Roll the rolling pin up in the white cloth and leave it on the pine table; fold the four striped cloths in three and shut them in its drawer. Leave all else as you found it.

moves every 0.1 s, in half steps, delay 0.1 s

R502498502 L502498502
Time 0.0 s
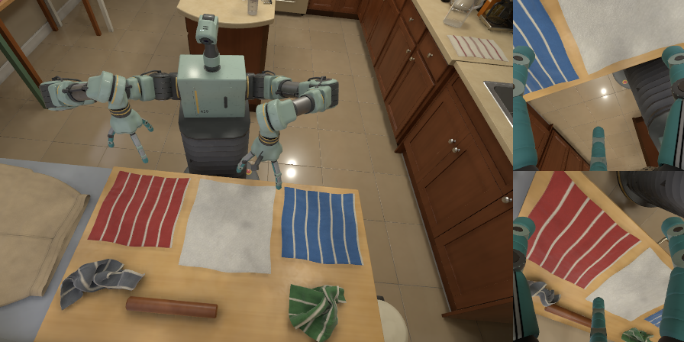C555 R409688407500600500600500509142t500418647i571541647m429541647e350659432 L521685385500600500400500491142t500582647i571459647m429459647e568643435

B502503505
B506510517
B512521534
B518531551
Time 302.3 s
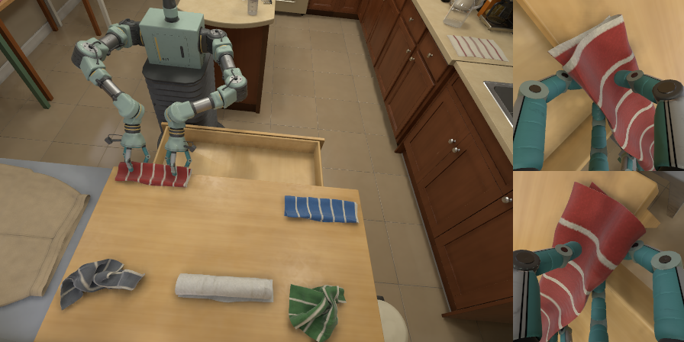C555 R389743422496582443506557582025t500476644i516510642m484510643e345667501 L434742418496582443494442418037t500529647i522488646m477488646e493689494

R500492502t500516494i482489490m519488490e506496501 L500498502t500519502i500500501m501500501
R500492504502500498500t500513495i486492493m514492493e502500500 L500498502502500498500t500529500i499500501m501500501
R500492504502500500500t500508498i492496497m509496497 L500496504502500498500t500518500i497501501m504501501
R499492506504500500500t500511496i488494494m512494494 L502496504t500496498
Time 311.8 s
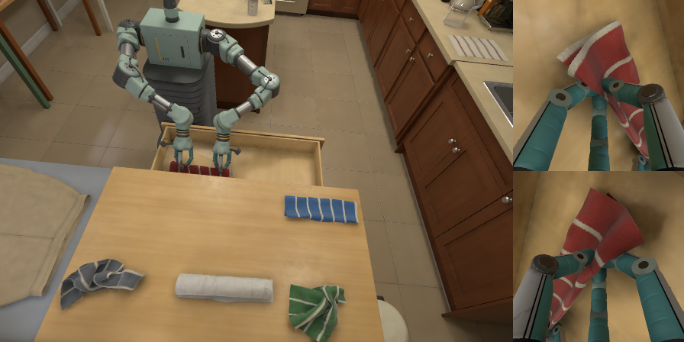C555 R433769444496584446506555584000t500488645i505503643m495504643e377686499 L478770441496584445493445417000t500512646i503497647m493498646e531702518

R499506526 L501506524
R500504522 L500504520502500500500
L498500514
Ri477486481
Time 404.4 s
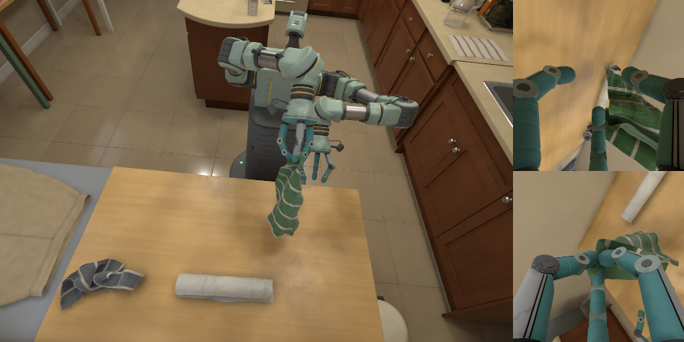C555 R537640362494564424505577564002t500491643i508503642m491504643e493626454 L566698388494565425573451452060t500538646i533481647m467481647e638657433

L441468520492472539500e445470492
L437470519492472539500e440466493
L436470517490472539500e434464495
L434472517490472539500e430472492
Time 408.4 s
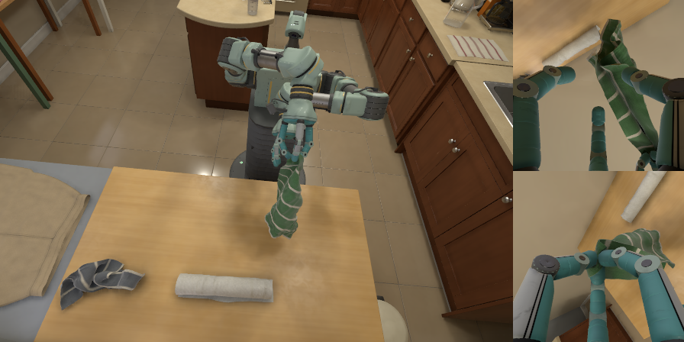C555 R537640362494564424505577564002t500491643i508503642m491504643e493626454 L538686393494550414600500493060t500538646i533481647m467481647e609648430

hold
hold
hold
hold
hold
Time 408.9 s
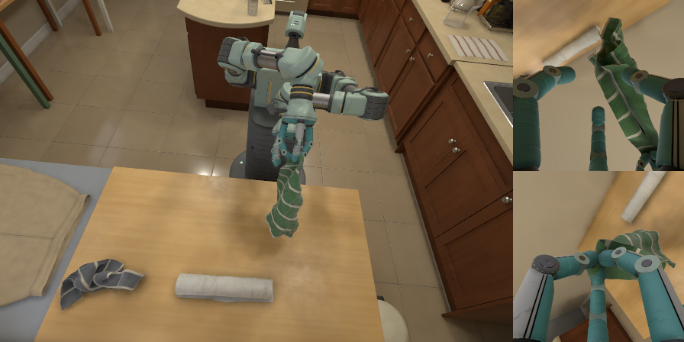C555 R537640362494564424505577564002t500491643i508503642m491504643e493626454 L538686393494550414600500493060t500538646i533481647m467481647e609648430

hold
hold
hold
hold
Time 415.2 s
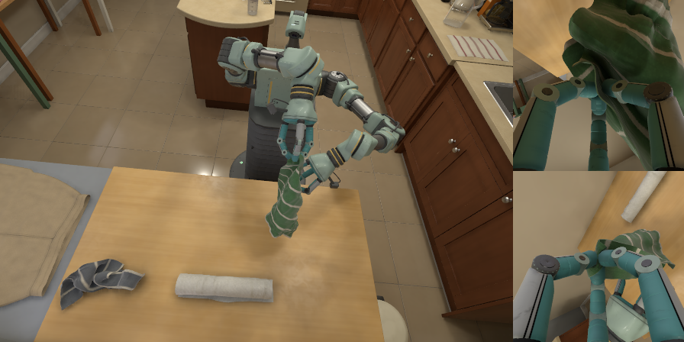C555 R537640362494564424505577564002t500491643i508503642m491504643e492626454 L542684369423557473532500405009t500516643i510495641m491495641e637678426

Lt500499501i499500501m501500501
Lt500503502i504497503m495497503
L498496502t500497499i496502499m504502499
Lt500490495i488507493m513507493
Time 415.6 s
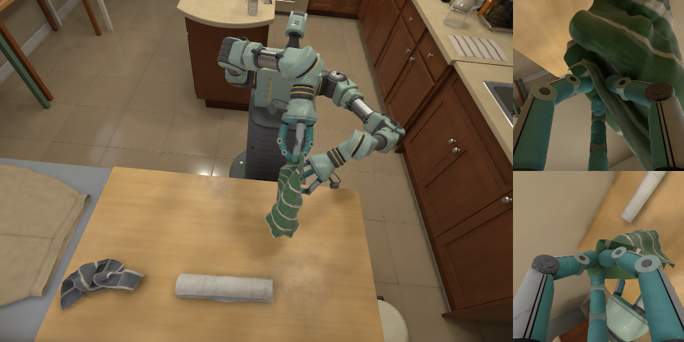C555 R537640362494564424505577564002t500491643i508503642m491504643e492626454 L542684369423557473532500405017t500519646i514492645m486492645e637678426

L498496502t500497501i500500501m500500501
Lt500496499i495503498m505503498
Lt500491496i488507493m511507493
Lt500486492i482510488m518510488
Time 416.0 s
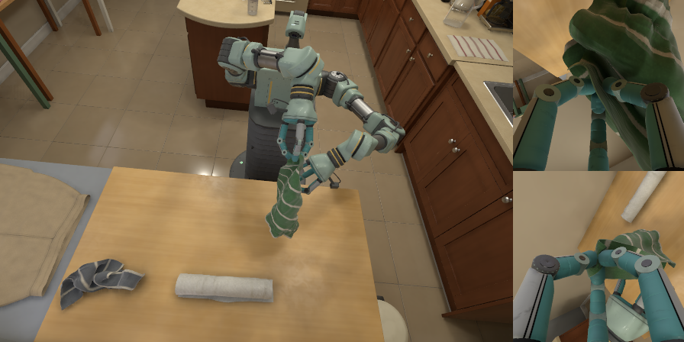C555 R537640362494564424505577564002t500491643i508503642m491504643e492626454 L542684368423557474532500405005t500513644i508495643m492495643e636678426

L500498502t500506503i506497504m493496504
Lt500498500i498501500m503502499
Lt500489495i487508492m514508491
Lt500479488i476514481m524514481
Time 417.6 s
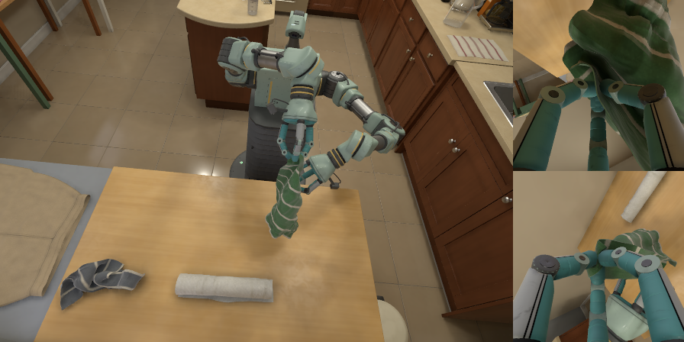C555 R537640362494564424505577564002t500491643i508503642m491504643e492626454 L542684368423557473532500405000t500510644i505497643m494496643e636678426

R476500501504500498500 L516492498492502481500
R468502502508500499500 L523488496487502474500
R464504502508500499500 L525488497485502468500
R461504504508500499500 L527484495484502466500
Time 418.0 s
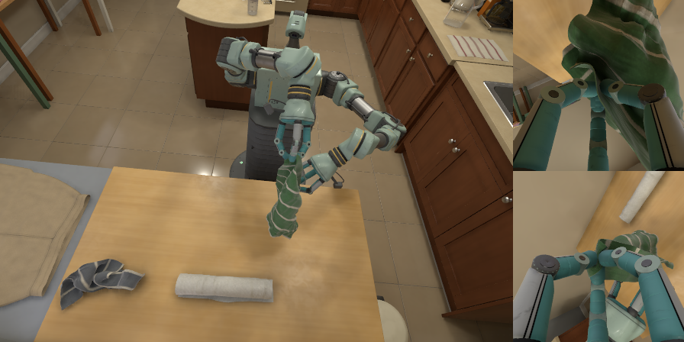C555 R535640362495566425505575566002t500491643i508503642m491504643e491626454 L544684368427562472531495405000t500510644i505497643m494496643e636675427

R459506503508500499500 L527482495486502466500
R459508503508500499500 L529480495486502466500
R461512504508500499500 L529476495486502466500
R461514504508500499500 L529474495484502466500
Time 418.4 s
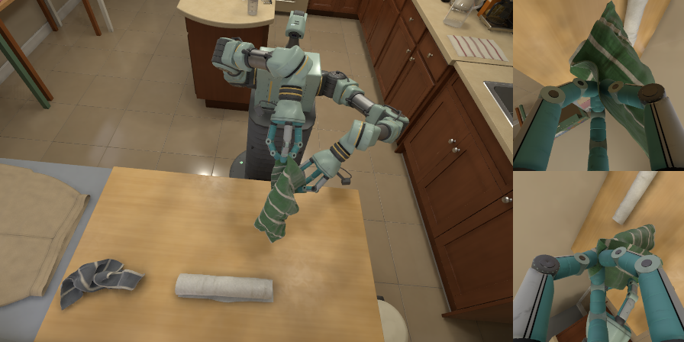C555 R529642362495569428505572569002t500491643i508503642m491504643e488626454 L549682366438572468528482406000t500510644i505497643m495496643e635666428

R461520506508500499500 L529470493484502466500
R459524507510500499500 L529466493484502466500
R461528508510500499500 L529460491486502466500
R463532506510500501500 L527458491486502466500
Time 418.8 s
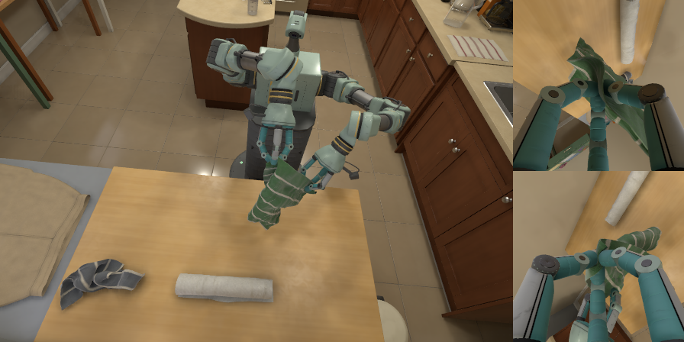C555 R522645363495573432506568573002t500491643i508503642m491504643e482628453 L555677364453580461521468408000t500510644i505497643m495496643e631655431

R467532504508500499500 L521456492485502468500
R473534505508500499500 L517458494483502468500
R477532505508500499500 L513460493483502468500
R481530504508500499500 L509462495484502466500
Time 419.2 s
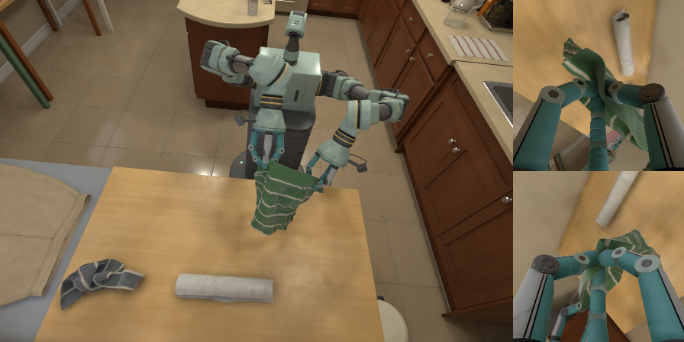C555 R518650363495576435506565576002t500491643i508503642m491504643e478629453 L559672363466583456515459410000t500510643i505497643m495496643e628649433

R485528504508500499500 L507462495486502466500
R486528502508500499500 L505462494486502466500
R488528503508500499500 L503462494486502466500
R490528503508500501500 L501464494485502468500
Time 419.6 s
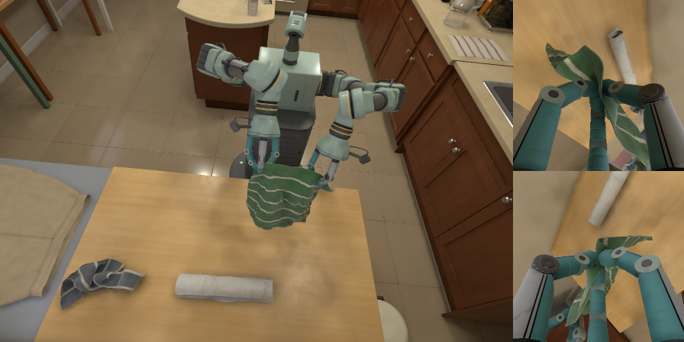C555 R515656363496579439506561579002t500491643i508503642m491504643e475632452 L561666361482584449504449414000t500510643i505497643m495496643e619640436

R494524503508500501500 L500468496485502472500
R498520504506500501500 L500474498489502477500
hold
hold
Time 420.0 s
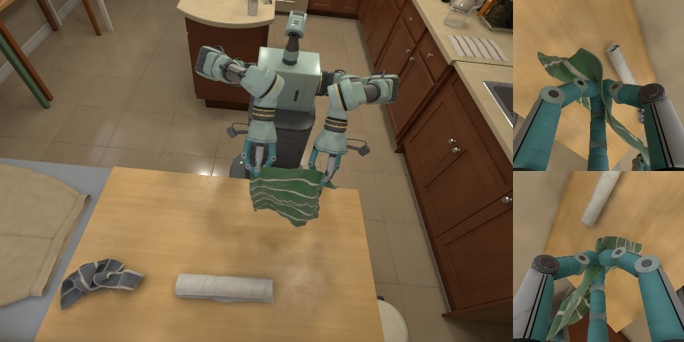C555 R514660363496581442506558581002t500491643i508503642m491504643e475633451 L561662360493583444496444417000t500510643i505497643m495496643e615636438

L500494502
hold
hold
hold
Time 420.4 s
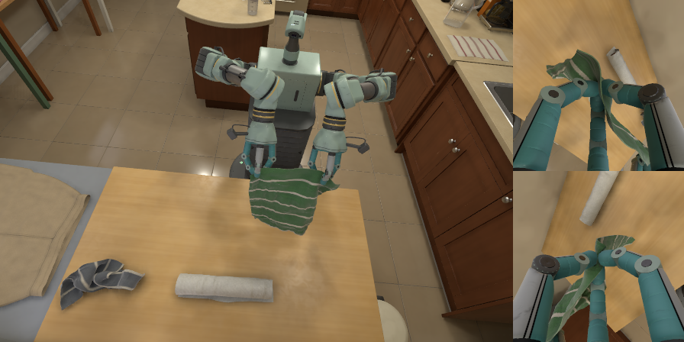C555 R514661363496582443506558582002t500491643i508503642m491504643e475633450 L561661359496582443494443418000t500510643i505497643m495496643e613635438

hold
hold
L504498502
R502498504
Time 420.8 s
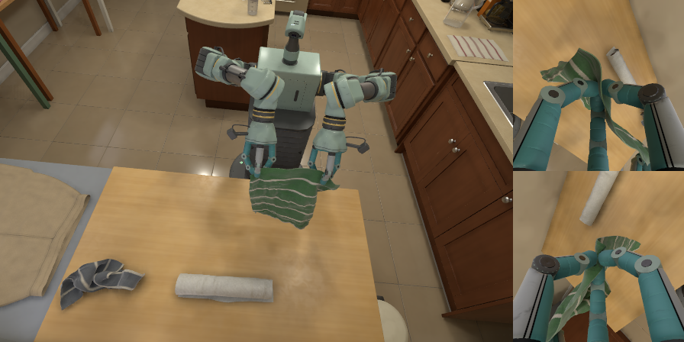C555 R514661363496582443506558582002t500491643i508503642m491504643e475633450 L561661359496582443494443418000t500510643i505497643m495496643e613635438

hold
hold
L500498504
L500498504
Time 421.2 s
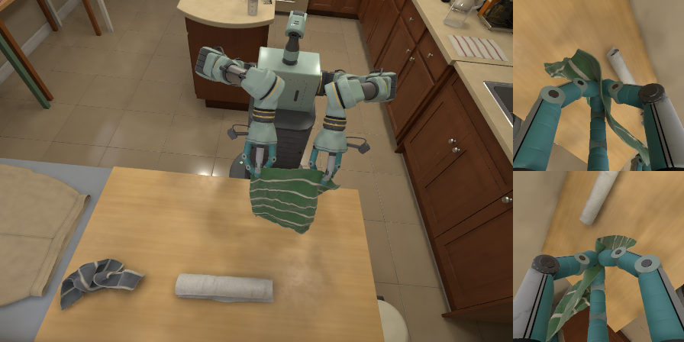C555 R514661363496582443506558582002t500491643i508503642m491504643e475633451 L561661359495582443494443418000t500510643i505497643m495496643e614635438

hold
hold
hold
hold
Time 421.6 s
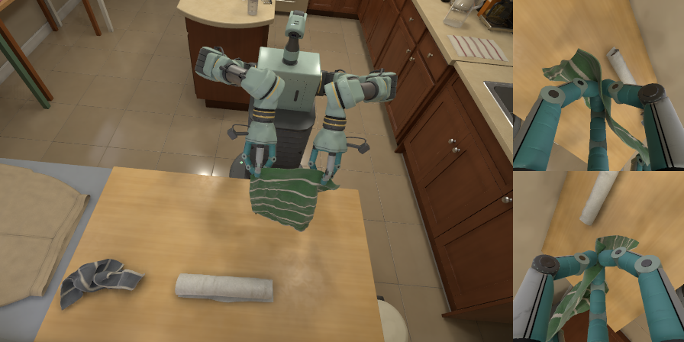C555 R514661363496582443506558582002t500491643i508503642m491504643e475633451 L561661359495582443494443418000t500510643i505497643m495496643e614635438

hold
hold
hold
hold
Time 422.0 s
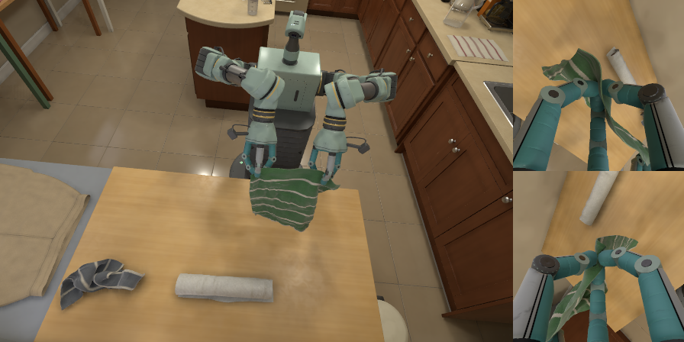C555 R514661363496582443506558582002t500491643i508503642m491504643e475633451 L561661359495582443494443418000t500510643i505497643m495496643e614635438

hold
hold
hold
hold
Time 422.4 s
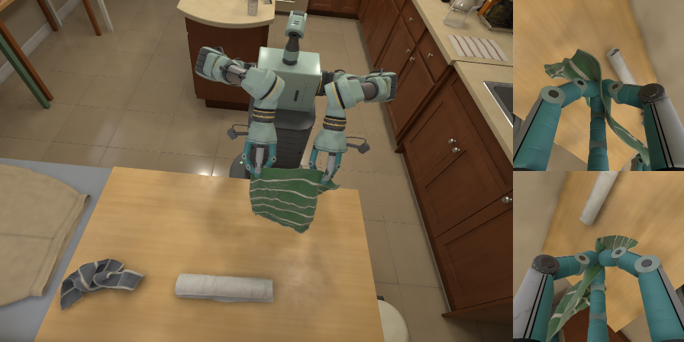C555 R514661363496582443506558582002t500491643i508503642m491504643e475633451 L561661359495582443494443418000t500510643i505497643m495496643e614635438

hold
hold
hold
hold
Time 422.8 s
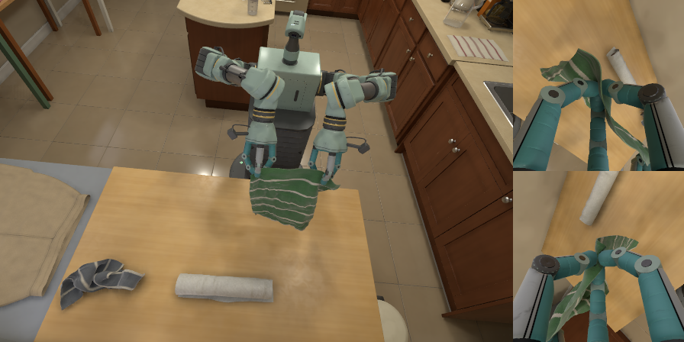C555 R514661363496582443506558582002t500491643i508503642m491504643e475633451 L561661359495582443494443418000t500510643i505497643m495496643e614635438

hold
hold
hold
hold
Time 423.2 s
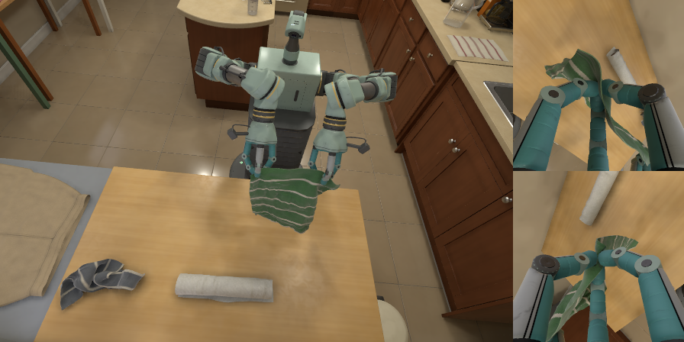C555 R514661363496582443506558582002t500491643i508503642m491504643e475633451 L561661359495582443494443418000t500510643i505497643m495496643e614635438

hold
hold
hold
hold
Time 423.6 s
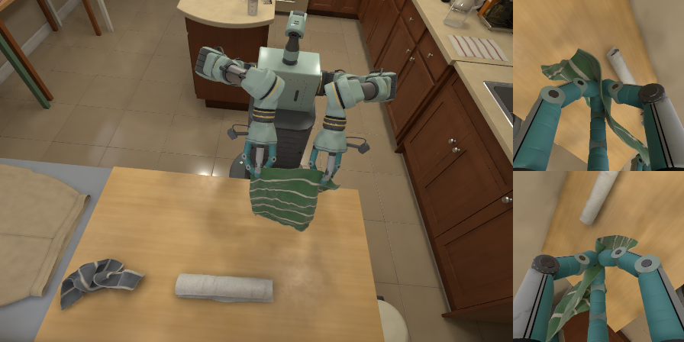C555 R514661363496582443506558582002t500491643i508503642m491504643e475633451 L561661359495582443494443418000t500510643i505497643m495496643e614635438

hold
hold
hold
hold
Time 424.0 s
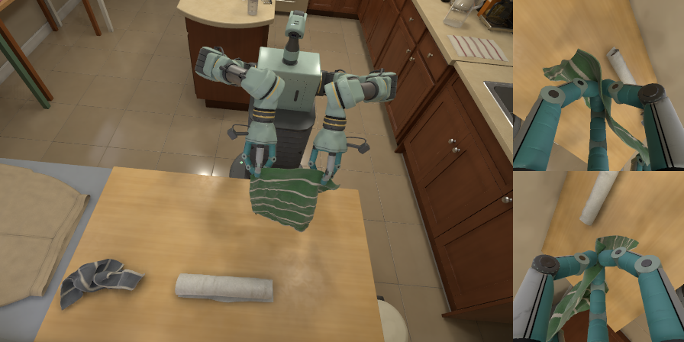C555 R514661363496582443506558582002t500491643i508503642m491504643e475633451 L561661359495582443494443418000t500510643i505497643m495496643e614635438

hold
hold
hold
hold
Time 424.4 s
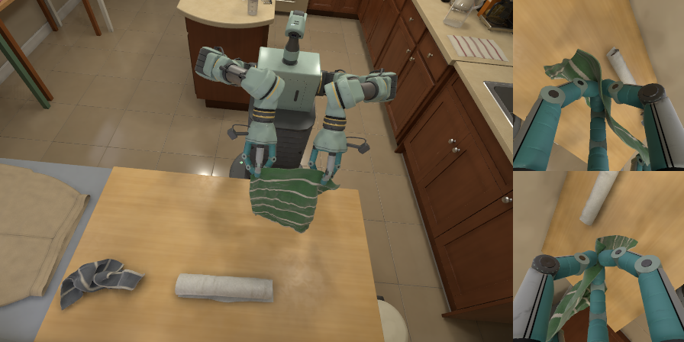C555 R514661363496582443506558582002t500491643i508503642m491504643e475633451 L561661359495582443494443418000t500510643i505497643m495496643e614635438

hold
hold
hold
hold
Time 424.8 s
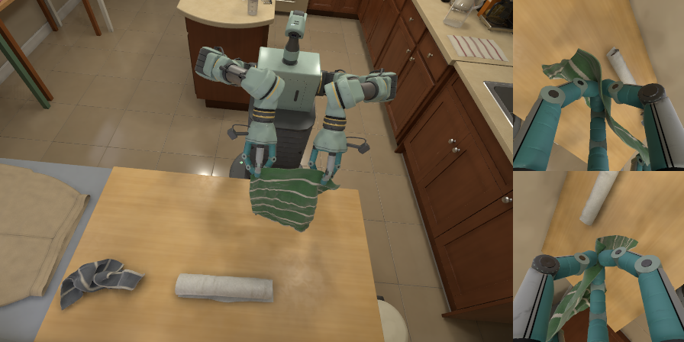C555 R514661363496582443506558582002t500491643i508503642m491504643e475633451 L561661359495582443494443418000t500510643i505497643m495496643e614635438

hold
hold
hold
hold
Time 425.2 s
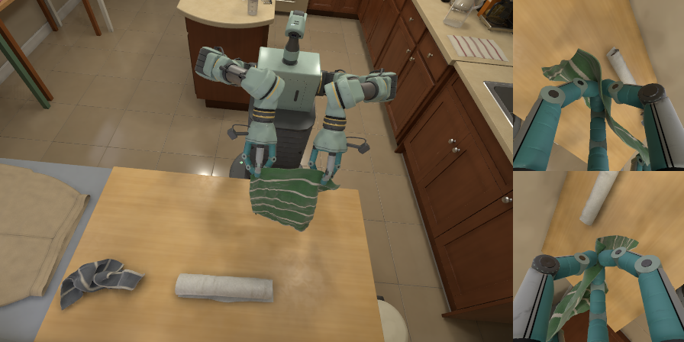C555 R514661363496582443506558582002t500491643i508503642m491504643e475633451 L561661359495582443494443418000t500510643i505497643m495496643e614635438

hold
R500498502502500498500 L502498502502500504500
R498498502505500494500 L502498502505500509500
R498498502509500491500 L504500502509502513500
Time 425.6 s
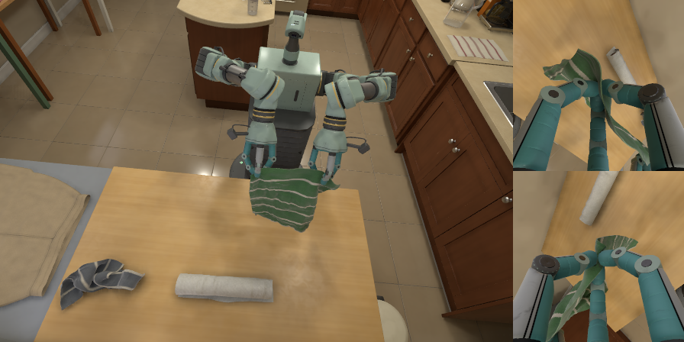C555 R514661363496582443506557582002t500491643i508503642m491504643e475633450 L561661359494582444494443418000t500510643i505497643m495496643e614636438

R498498502511498489500 L506500501514502518500
R496500502513498487500 L508500501516504522500
R496500504514498485500 L508500501517504524500
R496500502514498485500 L508500501517504524500
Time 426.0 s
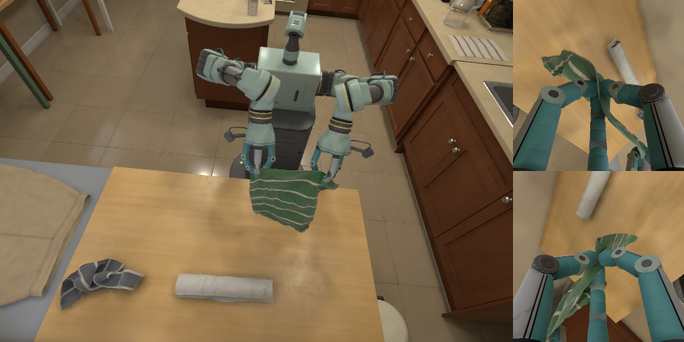C555 R513661363502586449509551586002t500491643i508503642m491504643e476634449 L562661359485585450499450414000t500510643i505497643m495496643e616638437

R496500504514498485500 L506502501517504524500
R496500502513498487500 L506500503517504524500
R494502503514498485500 L506500501517504524500
R494502501514498485500 L506502501517504524500
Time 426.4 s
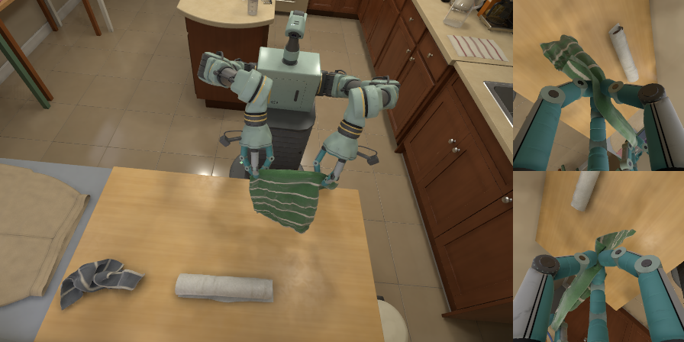C555 R513661363508589455511544589002t500491643i508503642m491504643e477635448 L562662359474587458502457410000t500510644i505497643m495496643e617640435

R494502501516498486500 L508502501517504526500
R494500501515500488500 L508502501515504526500
R494500503513500487500 L508502501515502524500
R496500504511498489500 L508500501514502520500
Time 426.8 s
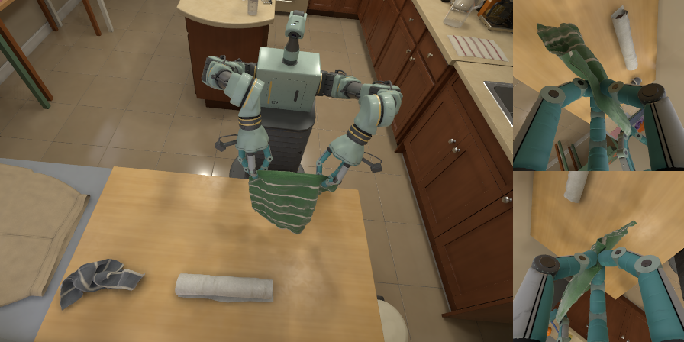C555 R513662363516592463514535593002t500491643i508503642m491504643e481638445 L563662359460586468506467406000t500510644i505497643m495496643e618644433

R495500506509498489500 L506500503512502515500
L502500504507502511500
L502498504
hold
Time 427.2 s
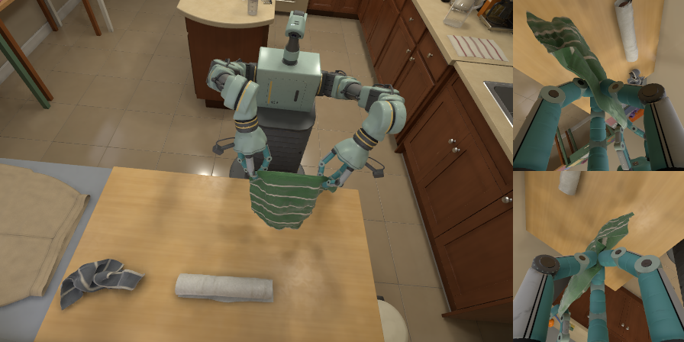C555 R513662363521592468514530594002t500491643i508503642m491504643e484639444 L563663359454584473507473404000t500510644i505497643m495496643e618645432

hold
hold
hold
hold
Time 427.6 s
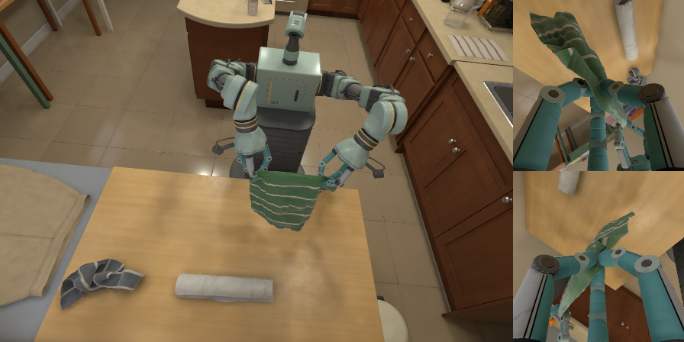C555 R513662363521592468514530594002t500491643i508503642m491504643e484639444 L563663359453584473507473404000t500510644i505497643m495496643e618645432

hold
hold
hold
hold
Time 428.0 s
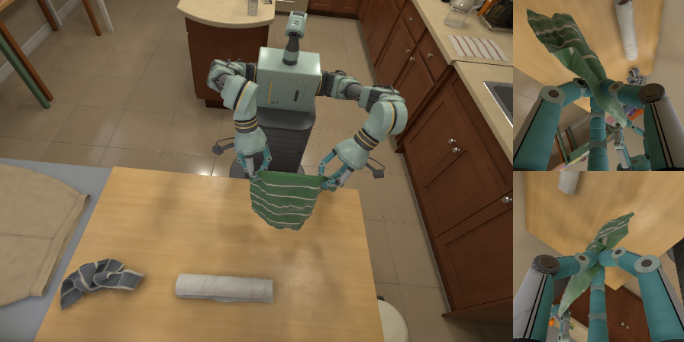C555 R513662363521592468514530594002t500491643i508503642m491504643e484639444 L563663359453584473507473404000t500510644i505497643m495496643e618645432

hold
hold
hold
hold
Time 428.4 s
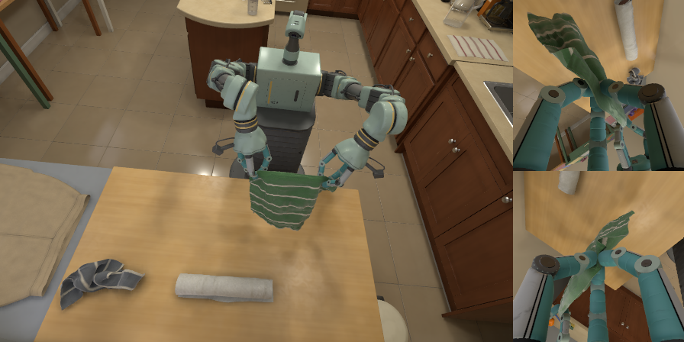C555 R513662363521592468514530594002t500491643i508503642m491504643e484639444 L563663359453584473507473404000t500510644i505497643m495496643e618645432

hold
hold
hold
hold
R500498516 L506498517
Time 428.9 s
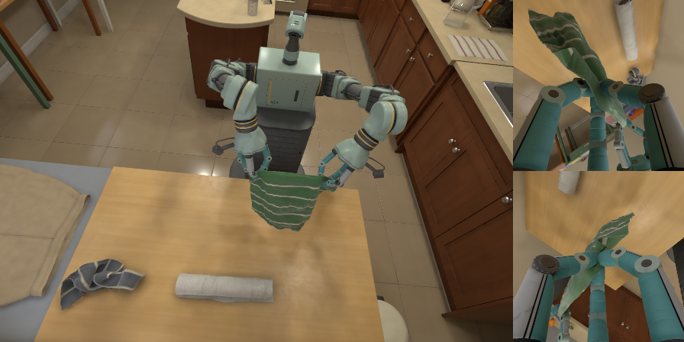C555 R513662363521592468514530594002t500491643i508503642m491504643e484639444 L563663359453584473507473404000t500510644i505497643m495496643e618645432

R505498531502500500500 L511498529502500498500
R512498552 L518498550
R518498568504500500500 L523498567504502498500
R521500579506500501500 L528498578504502500500
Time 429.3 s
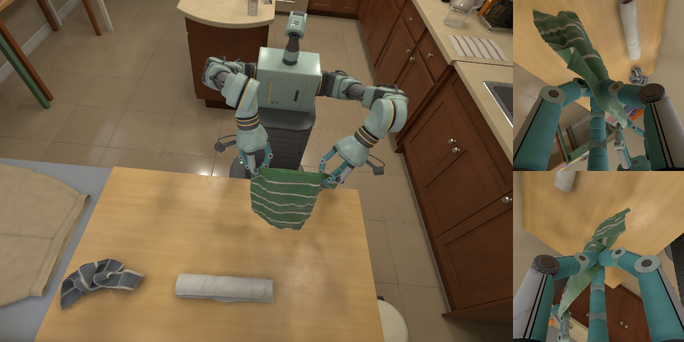C555 R514662367521593469514529595002t500491643i508503642m491504643e480638445 L564663363453584474507474404000t500510644i505497643m495496643e622645433

R525502581506500499500 L529500582506504501500
R525502581506498499500 L529502580506504499500
R525504579506498499500 L529504580506504499500
R523504579506498499500t500518489 L527504580506502499500
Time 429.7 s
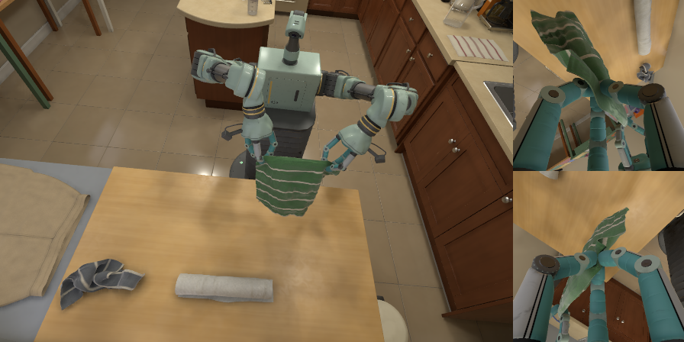C555 R519663380521594472513525596002t500491643i508503642m491504643e469635451 L569663376453585477505477403000t500510644i505497643m495496643e637646438

R523504579506500499500 L527504580506502499500
R523504579508500499500 L528504578506502499500
R523504579 L528504578506504499500
R524506577508498499500m524487482 L526506577506504499500
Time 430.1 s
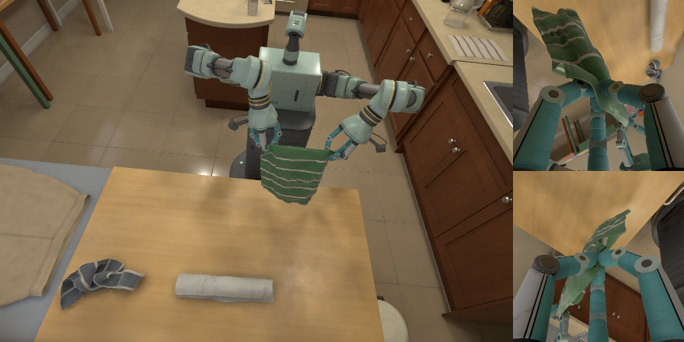C555 R523664392522595476513522597002t500491643i508503642m491504643e464634454 L573664388453586480503480402000t500510644i505497643m495496643e646648442

R523506579 L526508577508504499500
R525508581508498499500 L527510582508504499500
R525510585508498499500 L529510584508504499500
R528514588508498499500 L530512588506504499500
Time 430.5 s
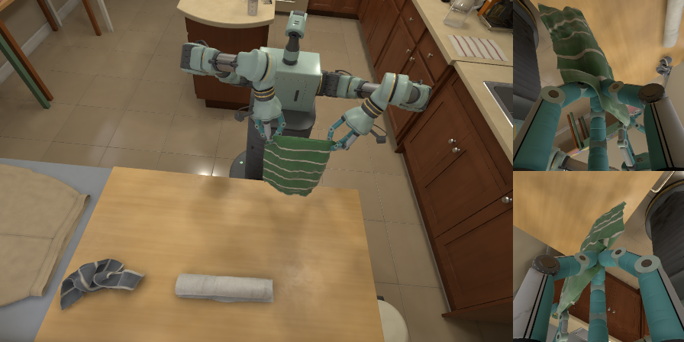C555 R526666404522595480512518598002t500491643i508503642m491504643e460633456 L577666400453587485501484401000t500510644i505497643m495496643e654650446

R528516588508498501500 L530516588506504499500
R526518587506498501500 L531518586506504499500
R525520583508498499500 L529520582508504499500
R523524579508498499500 L528524578
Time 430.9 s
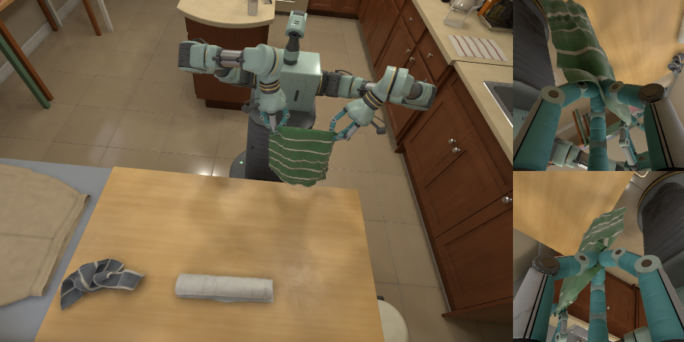C555 R531669417522596483511515598002t500491643i508503642m491504643e458633458 L582669413452587489499487401000t500510644i505497643m495496643e662653451

R520526571508498499500 L524526569508502499500
R517528560508498499500 L520528559506504499500
R513530548 L515530548508504499500
R506534535506500499500 L508534535
